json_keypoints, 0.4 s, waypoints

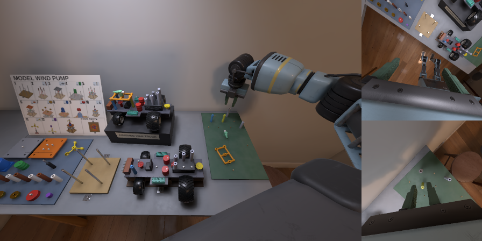R 604 -450 130, 11 -15 -98, -78 -62 1, 26. L 366 225 464, 0 0 -100, 0 -100 0, 110. Base. Head -20 45. Camera 189 -28 536, 67 -24 -71, -34 -94 0
{"right": {"points": [591.4, -431.7, 247.5, 622.3, -435.6, 129.4, 586.6, -464.1, 129.8]}, "left": {"points": [366.4, 225.0, 584.2, 366.5, 160.0, 464.2, 366.5, 290.0, 464.2]}, "base": [0.0, 0.0, 0.000], "head": [-0.348, 0.785]}

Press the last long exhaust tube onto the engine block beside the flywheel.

{"right": {"points": [610.0, -461.3, 213.1, 643.4, -466.4, 95.7, 608.6, -496.0, 96.0]}, "left": {"points": [366.7, 224.9, 583.9, 366.8, 159.9, 463.9, 366.7, 289.9, 463.9]}, "base": [0.1, -0.1, 0.000]}
